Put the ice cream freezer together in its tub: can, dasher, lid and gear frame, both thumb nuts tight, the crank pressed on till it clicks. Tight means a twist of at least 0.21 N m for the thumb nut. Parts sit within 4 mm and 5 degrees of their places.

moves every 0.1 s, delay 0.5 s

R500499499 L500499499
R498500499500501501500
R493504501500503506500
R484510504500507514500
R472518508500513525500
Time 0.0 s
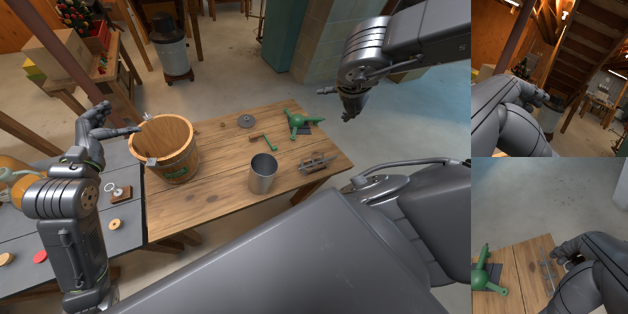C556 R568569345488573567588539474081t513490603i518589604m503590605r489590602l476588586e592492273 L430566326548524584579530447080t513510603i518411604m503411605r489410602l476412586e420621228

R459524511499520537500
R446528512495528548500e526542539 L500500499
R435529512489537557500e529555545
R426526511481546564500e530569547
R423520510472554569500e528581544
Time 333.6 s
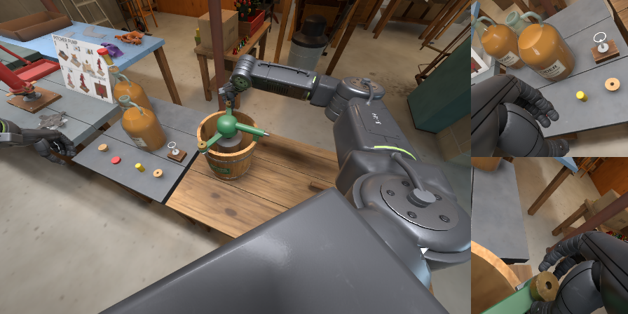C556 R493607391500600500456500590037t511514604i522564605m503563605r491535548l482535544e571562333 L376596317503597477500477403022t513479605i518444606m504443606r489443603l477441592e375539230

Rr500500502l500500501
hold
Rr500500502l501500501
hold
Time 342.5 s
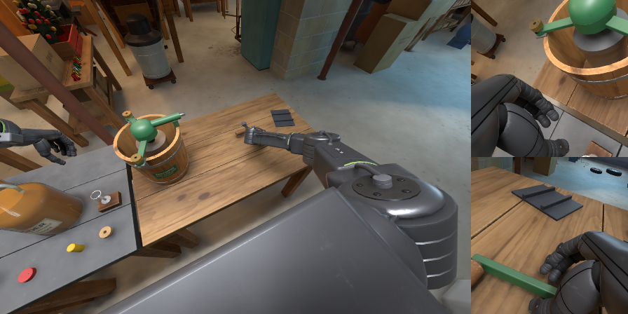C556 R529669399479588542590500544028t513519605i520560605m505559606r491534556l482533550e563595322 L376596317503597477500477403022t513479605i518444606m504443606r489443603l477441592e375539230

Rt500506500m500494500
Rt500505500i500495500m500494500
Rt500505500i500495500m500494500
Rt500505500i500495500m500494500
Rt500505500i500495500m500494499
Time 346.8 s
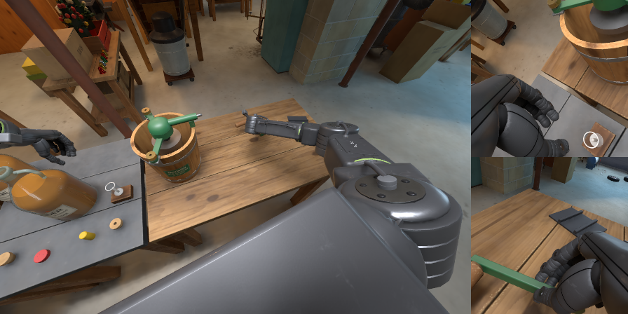C556 R529652399479588542590500544004t513530605i521546605m506546605r491536547l482535543e570587325 L376595317503597477500477403022t513479605i518444606m504443606r489443603l477441592e375539230

R502490504502494495500 L506501505502508499500t500507500i500492500m500493500r500493500l500492500
R503483509504490491500 L510503510503514499500t500508500i500491500m500492500r500492500l500492500
R504477512505487488500 L513504513503518498500
R505472515507484486500 L517505515504522498500
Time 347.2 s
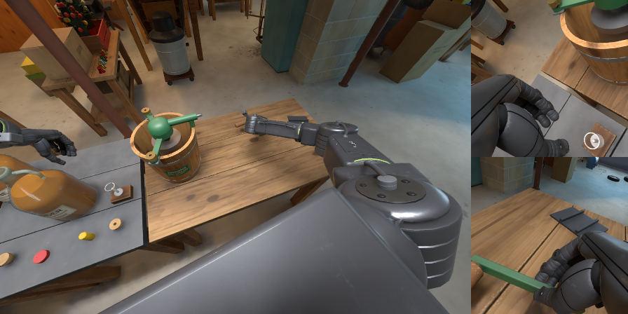C556 R529652399479589542590500544004t513530605i521546605m506546605r491536547l482535543e571587324 L376596317503597477500477403022t513479605i518444606m504443606r489443603l477441592e375539230

R507470516507482485500 L518506516505524498500
R507469517507481484500 L519505516505525498500
R506469517507481484500 L518505517505525497500
R506468517507481484500 L518506517505525497500
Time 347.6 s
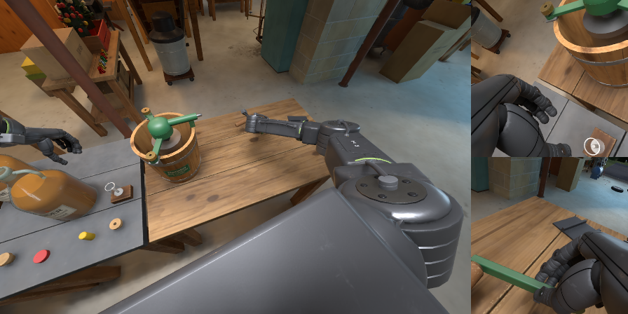C556 R530648402483589542585492552004t513530605i521546605m506546605r491536547l482535543e572585325 L379596320501598479488479403037t513485605i518435606m504435606r489435603l477433592e375540232

R506469516507481484500 L518506517505525497500
R507469516507481484500e511483502 L518506517505525497500e509510526
R507469516508482484500 L519506517505525498500
R507469516508482484500 L519506517505525498500
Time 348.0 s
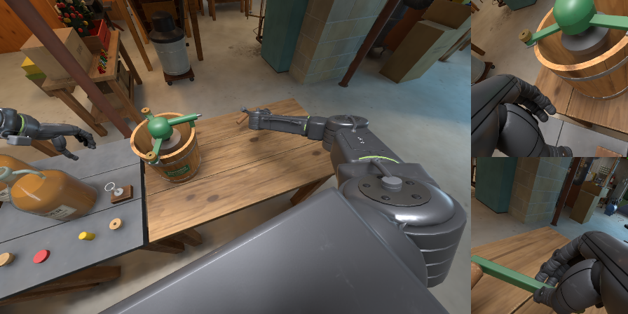C556 R532639407489588546570474566004t513530605i521546605m506546605r491536547l482535543e575581325 L384598325498599484462484409039t513486605i518434606m504435606r489434603l477433592e376543238

R507469516507482484500 L519506517505525498500
R507469516507481484500 L519506518505525497500
R506469515507481484500 L520507519505525497500
R505471513507481484500 L523508522505525497500
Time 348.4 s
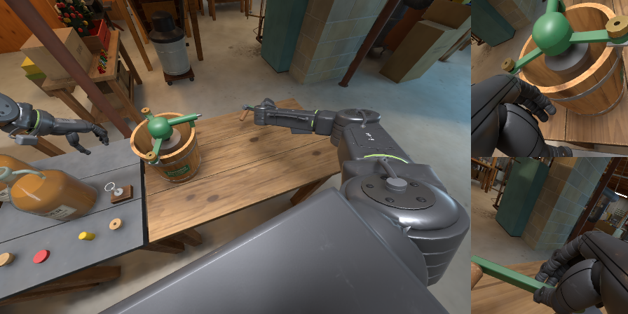C556 R534629413495586551548457576004t513530605i521546605m506546605r491536547l482535543e579576326 L390600331498599489438490422039t513486605i518434606m504435606r489434603l477433592e379547246

R503473511507481484500 L525509524505523498500
R500476507507481484500 L521513520504518499500
R497479503507481484500 L516518514503512499500
R493481498507481484500 L509523507
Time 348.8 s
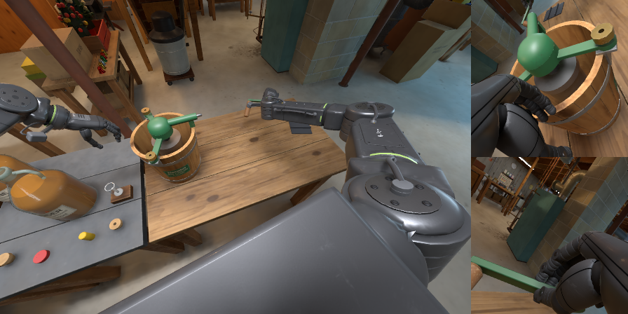C556 R536620419500582557523445580004t513530605i521546605m506546605r491536547l482535543e583571325 L396603338498600495419496442039t513486605i518434606m504435606r489434603l477433592e383551255

R489484493507481484500 L504525502
R485488488507481484500t507538476e506492498 L501524499e508511508
R482491484507481484500 L500522498
R479495480507481484500 L500515498
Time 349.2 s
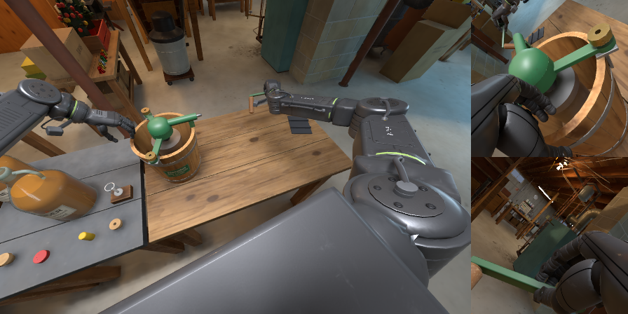C556 R536612422502578563496437578004t513530605i521546605m506546605r491536547l482535543e586568323 L402607345500600499408499461039t513486605i518434606m504435606r489434603l477433592e391555265

R476498476507481484500 Lt500496500i500504500m500504500r500503500l500503500
R474500474507481484500 Lt500494500i500506500m500506500r500506500l500505500
R472502472507481484500 Lt500494500i500507500m500506500l500505500
R472502471507481484500 Lt500495500i500507500m500506500r500506500l500505500
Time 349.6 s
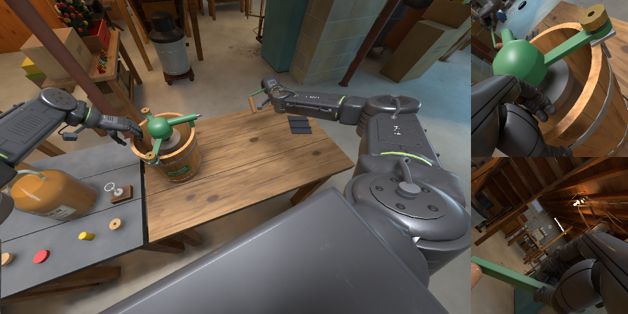C556 R532608420502572569468435569004t513530604i521546605m506546605r491536547l482535543e589565322 L404615346500600500407500463039t513486605i518434606m504435606r489434603l477433592e394559268

R472502471507481484500 Lt500495500i500507500m500507500r500506500l500505500
R472502471507481484500 Lt500495500i500507500m500507500r500506500l501505500
R472502471507481484500 Lt500495499i500507499m500507499r500506499l501505500
R472502471506481484500 Lt500495499i500507499m500507499r500506499l500505500
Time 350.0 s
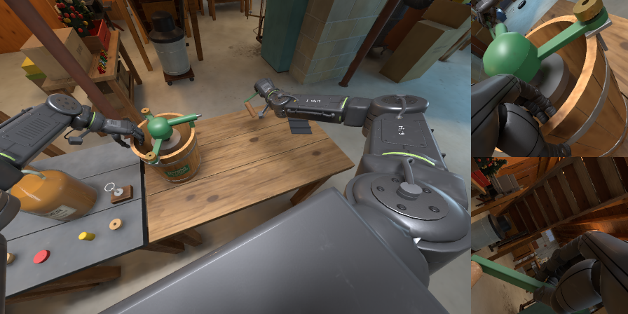C556 R524608413500567575444438555004t514530604i521546605m506546605r491536547l482535543e591565321 L404617346500600500407500463029t513481605i518440606m504440606r489439603l476438592e394560268

R472502471506481484500e497493504 Lt500496500i500506500m500506500r500506500l500505500
R472501471506481484500 Li500501500m500501500r501500500l500505500
R472502470507481483500 Lt500494498i500503498m500502498r500502499l500508500
R472502471507481483500 Lt502478491i499511495m500506496r500504498l500501500
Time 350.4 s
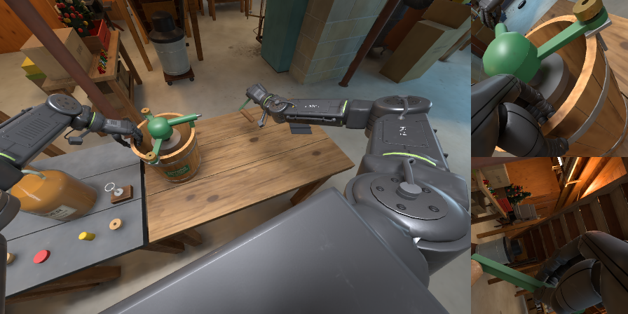C556 R515609404496561579423447537004t514530604i521546605m506546605r491536547l482535543e592565320 L404617346500600500407500463014t513476605i518449606m504448606r489446602l477444592e394560268

R471502471507481483500 L499499498500500500500t504467482i499518491m500510495r500505498l501503499
R472501471507481484500 Lt505464480i499519491m500511495r501505498l501505499
R472501471507481484500t504537477i495481490 L499499498t505465480i500520491m501512495r501506498l501504499
R472501471506481484500 Ll501504499
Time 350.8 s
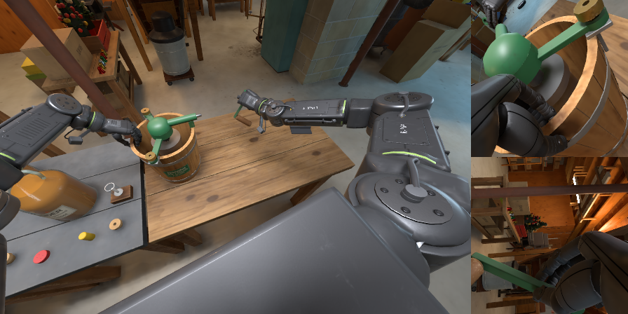C556 R506610395490557582409461516004t514530604i521547605m506546605r491536547l482535543e591562321 L404617346500600500407500463010t513474605i518452605m504451606r490448602l476448592e394560268

R472501472506482484500 Lr500505498l501505499
R470501472506483484500 Li500519490l500504499
R468501473506485486500
R467500476504489490500e469479518
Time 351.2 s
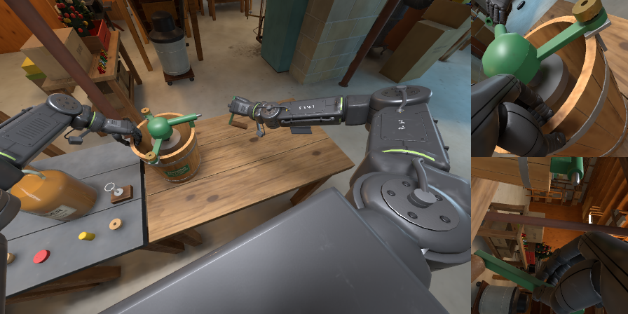C556 R497611387482553583403478494004t515531604i521547605m506546605r491536547l482535543e589560323 L404617346500600500407500464006t513471604i516453605m503452605r490449602l476448592e394560268

R467500479502493494500t502537477m498482489e468484517
R469499483e470489514 Le502500503
R473499487e475494511
R482499491m499484490e483499507
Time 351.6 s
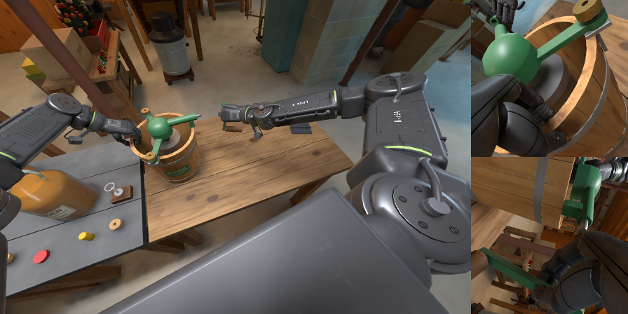C556 R487612378476551583404496474003t516531604i520548605m506545605r491536547l482535543e583554328 L404617346500600500407500464006t514472604i517454605m505453605r489450602l477449592e394560268

R490498495500500499500
Rt501537477i496479489 Lt503465479l501504499
hold
hold
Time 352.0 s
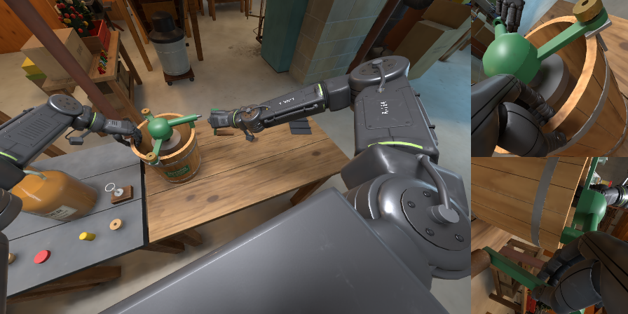C556 R478612373473550582405501468003t516531604i519548605m505545605r491536547l482535543e574550332 L404617346500600500407500464006t514472604i517453605m505453605r489450602l477449592e394560268

hold
R500499498t500537478i496480490
hold
R499499497
